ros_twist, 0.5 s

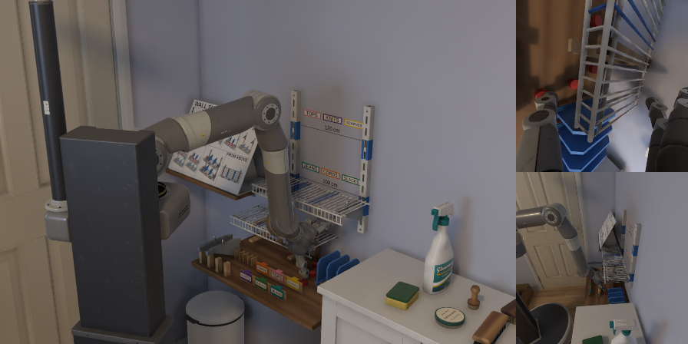R 641 -359 105, 69 -26 -67, 62 -25 74, 152, tips 0 -91 177, 30 125 157, 0 91 178, -30 124 157. Base. Camera -1366 -697 1131, 91 25 -34, 26 -97 0

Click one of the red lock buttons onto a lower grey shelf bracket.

twist: {linear: {x: -0.142, y: -0.049, z: -0.001}, angular: {x: 0.00, y: 0.01, z: 0.00}}
gripper: {position: 0.152}
thumb: {thumb_x: 0.000, thumb_y: -0.003, thumb_z: -0.004}
index: {index_x: 0.000, index_y: 0.000, index_z: 0.000}
middle: {middle_x: 0.000, middle_y: 0.000, middle_z: 0.000}
ring: {ring_x: 0.000, ring_y: 0.000, ring_z: 0.000}
cmd_vel: {linear: {x: 0.000, y: 0.000}, angular: {z: 0.000}}
